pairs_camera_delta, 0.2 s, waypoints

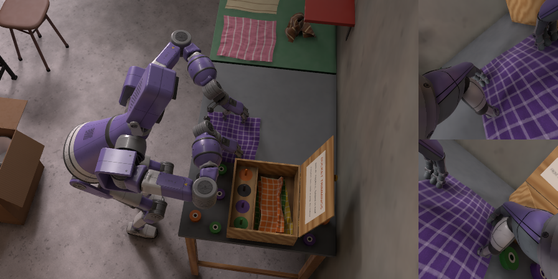R 84 59 2011, 1 49 87, 99 11 -7, 67, tips 15 6 124, 21 88 125, 3 88 125, -13 88 122. L 115 -93 2096, 0 49 87, -99 -12 7, 67, tips 15 -6 125, 21 -88 126, 4 -88 126, -13 -88 122. Base. Camera 2583, -1 -49 -87

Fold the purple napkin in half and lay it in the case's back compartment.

R: position x=+0 y=+2 z=+4 rotation rx=+0.0 ry=+1.0 rz=+0.0 grip=+1 thumb thumb_x=+0 thumb_y=+0 thumb_z=+0 index index_x=+0 index_y=+0 index_z=+0 middle middle_x=+0 middle_y=+0 middle_z=+0 ring ring_x=+0 ring_y=-1 ring_z=+0 | L: position x=+1 y=+2 z=+4 rotation rx=-0.6 ry=+0.4 rz=-0.3 grip=-1 thumb thumb_x=+0 thumb_y=+0 thumb_z=+0 index index_x=+0 index_y=+0 index_z=+0 middle middle_x=+0 middle_y=+0 middle_z=+0 ring ring_x=+0 ring_y=+0 ring_z=+0 | base forward=+0 left=+0 turn_left=+0.0
